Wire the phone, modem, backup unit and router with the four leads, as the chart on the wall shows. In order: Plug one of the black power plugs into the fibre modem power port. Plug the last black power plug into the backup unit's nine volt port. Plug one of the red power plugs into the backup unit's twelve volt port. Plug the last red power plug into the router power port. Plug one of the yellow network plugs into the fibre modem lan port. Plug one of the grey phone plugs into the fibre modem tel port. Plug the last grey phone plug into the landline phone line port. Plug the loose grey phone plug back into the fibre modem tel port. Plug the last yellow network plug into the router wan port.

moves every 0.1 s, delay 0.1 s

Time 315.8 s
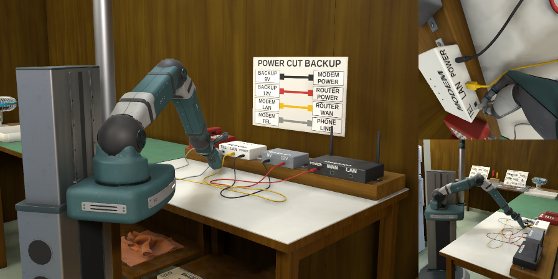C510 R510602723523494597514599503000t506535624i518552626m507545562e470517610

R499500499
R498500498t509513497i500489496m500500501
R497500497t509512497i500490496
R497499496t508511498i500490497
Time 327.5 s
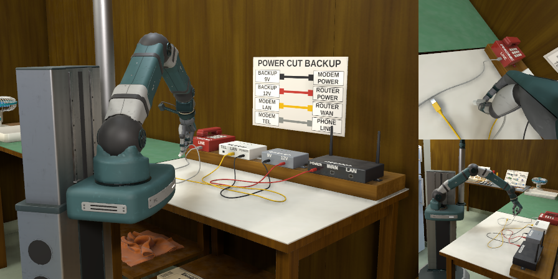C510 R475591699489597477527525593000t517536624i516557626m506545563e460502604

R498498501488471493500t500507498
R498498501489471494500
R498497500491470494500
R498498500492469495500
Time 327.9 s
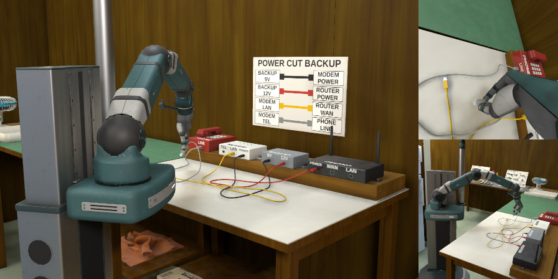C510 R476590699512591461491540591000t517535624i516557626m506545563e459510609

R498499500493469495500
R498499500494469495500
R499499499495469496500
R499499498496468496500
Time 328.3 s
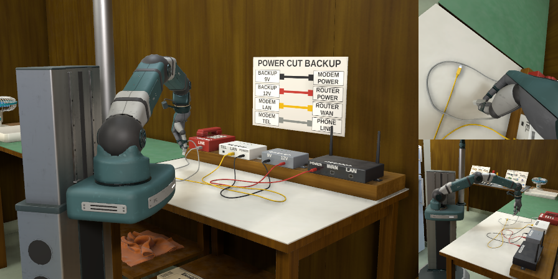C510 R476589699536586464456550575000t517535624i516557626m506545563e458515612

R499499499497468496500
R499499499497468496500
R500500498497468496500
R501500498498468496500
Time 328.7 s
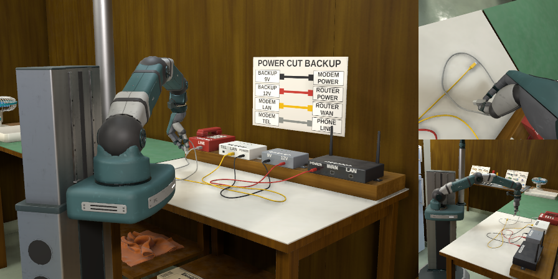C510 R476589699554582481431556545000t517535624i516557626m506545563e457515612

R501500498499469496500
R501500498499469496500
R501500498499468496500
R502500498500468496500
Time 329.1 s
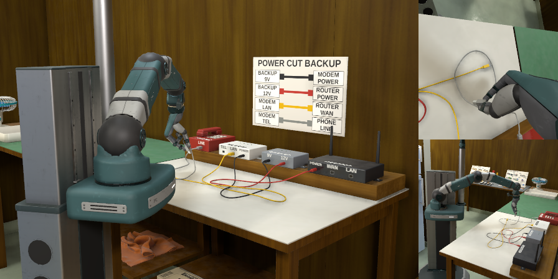C510 R477589700561579507421561510000t517535624i516557626m506545563e456511611

R504500498500468496500
R505500499501468496500
R506501500502468495500
R507501500503469495500
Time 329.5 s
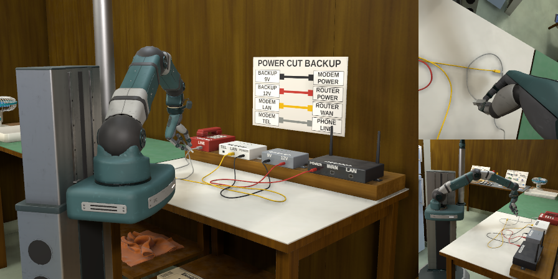C510 R478589701556575535429565475000t517535624i516557626m506545563e456506607

R509501501504469494500
R512502503507470492500
R516504505510471491500
R523507508515476489500i501491497
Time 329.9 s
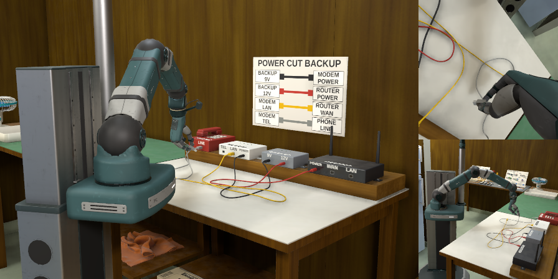C510 R482589703541566563452574454000t517535624i516557626m506545563e458500603

R529510512521481487500t500509497i502490496
R532516517525488486500t500511496i502488495
R533520521527494486500t500513496i502487495
R531522522526499489500t501515495i503486494
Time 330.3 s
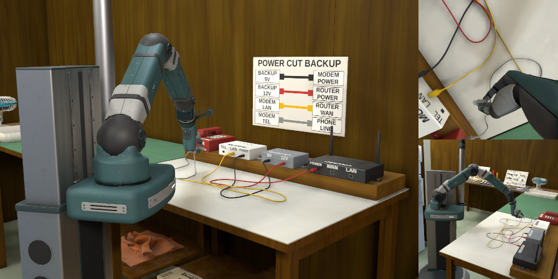C510 R493594710533536587477593470000t516535624i516556625m506545563e462501603

R526521521522502492500t501516495i503484494
R520515516515502496500t501516494
R515509512509502498500
R509504507
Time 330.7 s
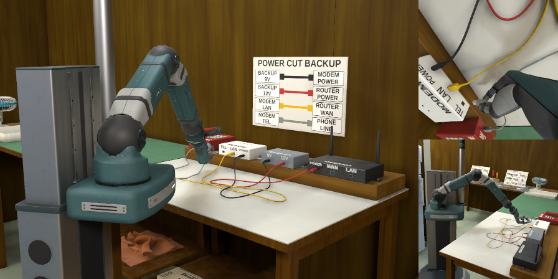C510 R503600718536509593487599496000t516536624i517556625m506545563e466510608

Rt501513496i501486495
Rt501508498i501491497
Rt501506498i501493497
hold
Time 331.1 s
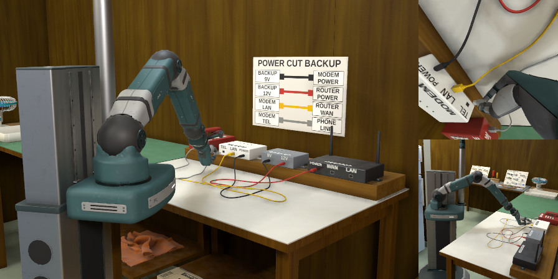C510 R505600719537507593487599498000t516535624i516556625m506545563e467511608

hold
Ri501493498
hold
hold
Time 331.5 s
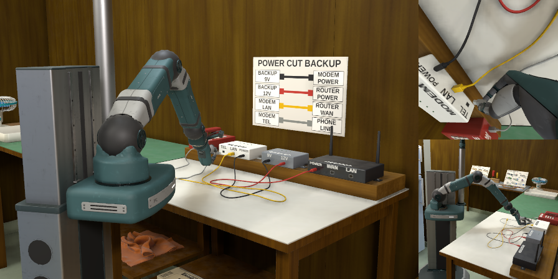C510 R505600719537507593487599498001t517535624i516557625m506545563e467511608

R501499503502500499500
R503499505503500499500
R504500506503500499500
R505500506
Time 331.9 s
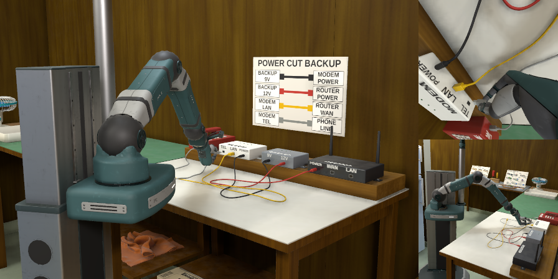C510 R505600721537504593488599501001t517535624i516557625m506545563e467512609

R504500505502501500500
R503499504
R502500501
hold
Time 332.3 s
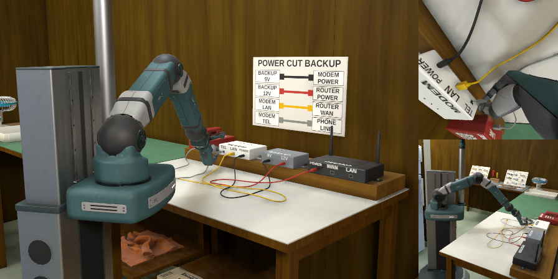C510 R507600723538502593488599503001t517535624i516557625m506545563e468514610

hold
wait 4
R500499500498500500500
R500499500497500501500
R500498500496500501500
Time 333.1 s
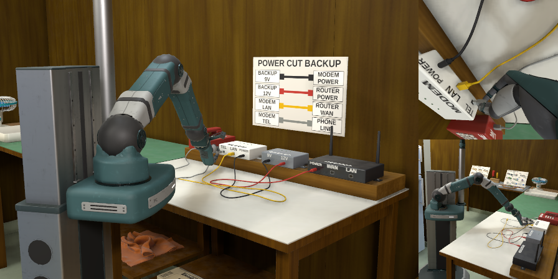C510 R507600723538504593488599501001t517535624i516557625m506545563e468513609

R500498500495500501500
R500498500495500501500
R500498500496500501500
R500498500497500501500
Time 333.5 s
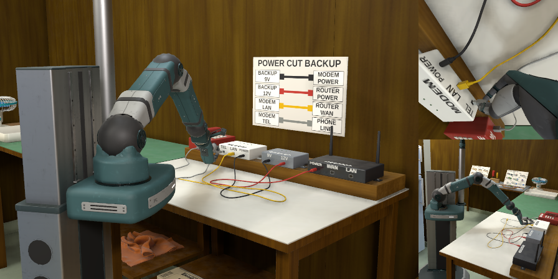C510 R507600723537510592486599495001t517535624i516557625m506545563e468513609

R500499500497500501500
R500499501
R501499501
hold
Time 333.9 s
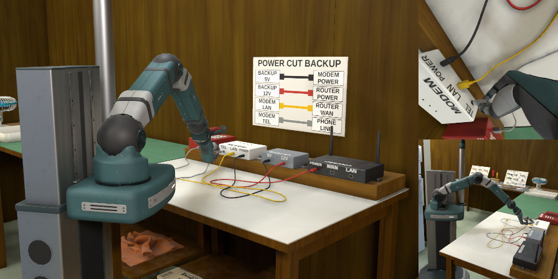C510 R507599723537513592485599492001t517535624i516557625m506545563e468513609

hold
R500500500
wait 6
R500500500
R501500500
R501500501
R501500501
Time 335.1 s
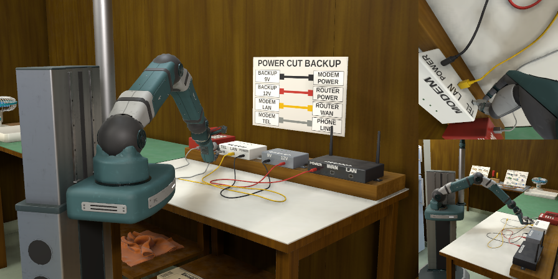C510 R508599723537513592485599492001t517535624i516557625m506545563e468514609

R501500501
hold
R502500500
R502500501
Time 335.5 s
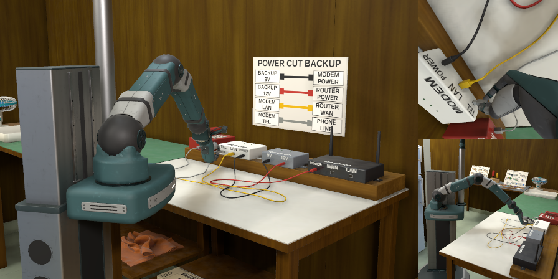C510 R508600724537513592485599492001t517535624i516557625m506545563e468514610

hold
Rt500509498i501491497
Rt501510497i502489496
Rt501512496i502487495
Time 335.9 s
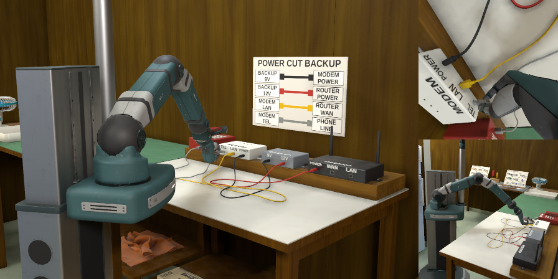C510 R508600724537513592485599492000t516535624i516556625m506545563e468514610

Rt502514496i503486495
Rt502515495i503484494
Rt502516494i503484493
hold
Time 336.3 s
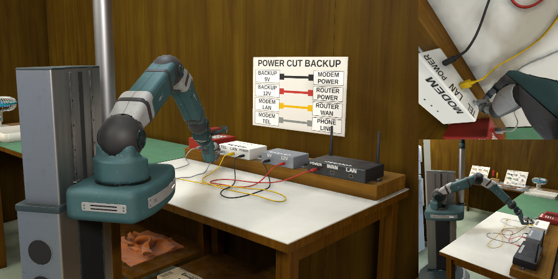C510 R508600724537513592485599492000t516536624i517556625m506545563e468514610

Rt502515495
hold
hold
R501500500
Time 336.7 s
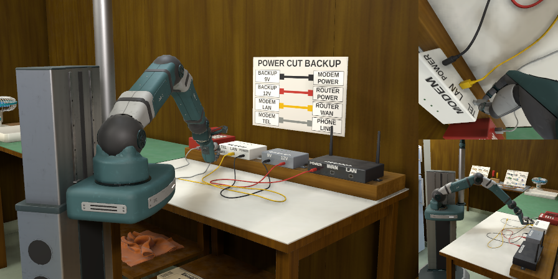C510 R508600724537513592485599492000t516536624i517556625m506545563e468514610

R501500499
R502501499
R502501500500500500500t502514496i501487495
R502500500t503512496i501488496
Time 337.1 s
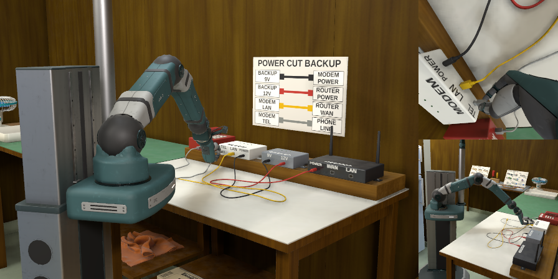C510 R509600723538513592485599492000t516535624i517556625m506545563e468514610

R502500500t503514495i501487495
R503501500t503515495i502485494
Rt503516494i503484493
R503500501
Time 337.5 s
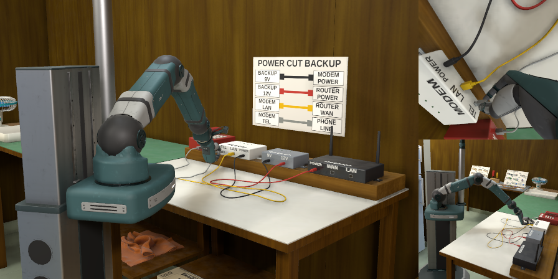C510 R509600723538513592486599492000t516536624i516556625m506545563e468514610

Ri503484494
hold
hold
hold
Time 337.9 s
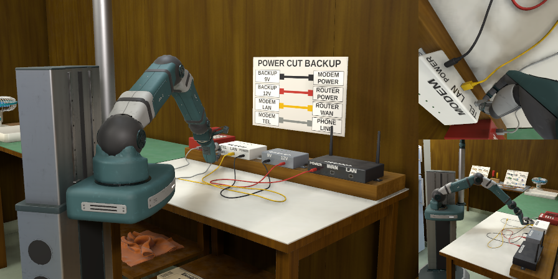C510 R509600723538513592486599492000t516536624i517557625m506545563e468514610

hold
R502500502
Rt504515495
hold
hold
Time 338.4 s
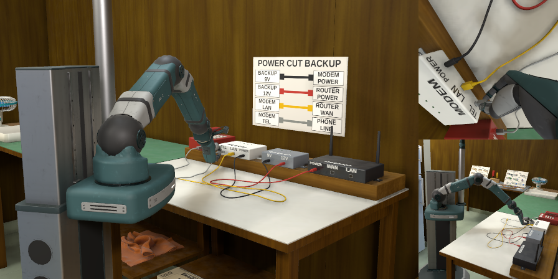C510 R509600724538513592486599491000t516536624i517557625m506545563e469515610

Rt505518493i503480491
Rt505525489i504474487
R503500501t505526489i504473486
R504500502i503473486
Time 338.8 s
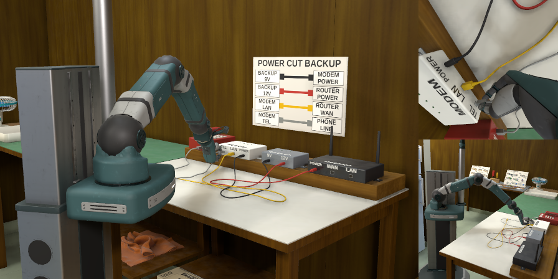C510 R509600724538513592486599492000t517537624i518556625m506545563e469515610

R504500502500501500500
R504500503t506526489i505474487
R505500504
R505500504
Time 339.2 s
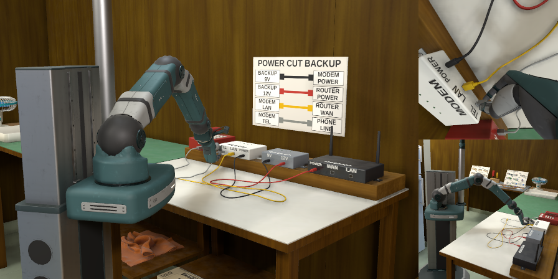C510 R510600724538514591485599492000t515537624i516556625m506545563e469515610

R505500505
R506500505
R506499506
R506499506
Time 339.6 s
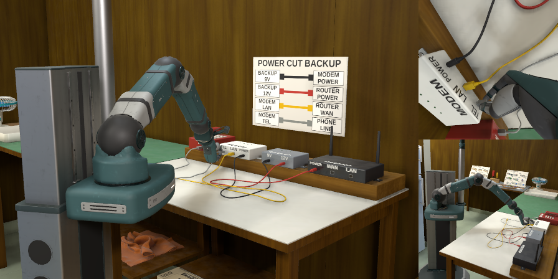C510 R511600724538514591486599491000t515537624i516556625m506545563e469516610

Rt503527488i505473487
hold
hold
hold
